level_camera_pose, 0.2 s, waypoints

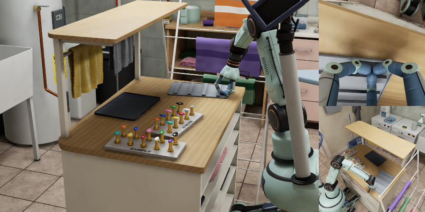R 322 743 2094, -21 98 0, -53 -12 -84, 4, tips 0 -10 133, 9 5 133, -9 5 132. Base. Camera 1600, 0 36 93, 100 0 0
R581686773479598500447488416004t500500500i500500500m500500500 B500500500

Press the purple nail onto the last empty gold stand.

R581684773479598500447488416006m499501502
